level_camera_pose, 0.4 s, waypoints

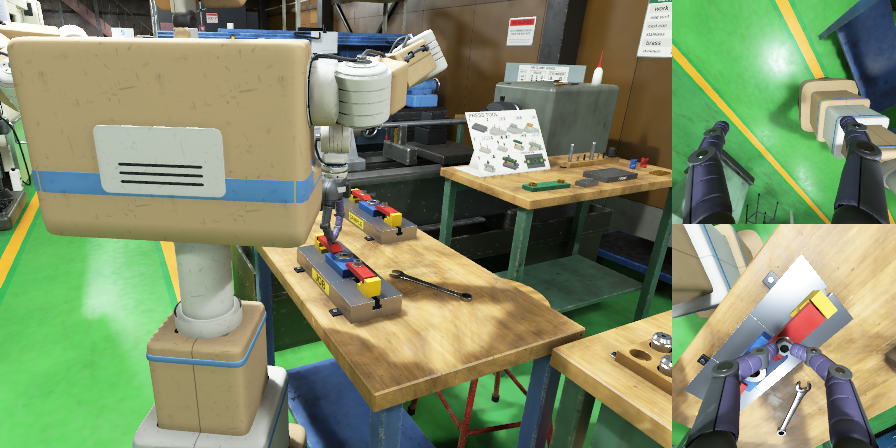R -2 419 1043, -1 100 1, 40 0 92, 11, tips 0 -14 145, 0 14 146. L -602 299 1144, 0 100 0, 99 0 -10, 126, tips 0 75 146, 0 -74 147. Base. Camera 520, 0 35 94, 100 -1 0
R499605511499600501540500592011t500500500i500500500 L349575536500600500599500490126t500500500i500500500 B500500500

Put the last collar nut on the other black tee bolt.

R499605511500600500549500587000t500515493i500477489
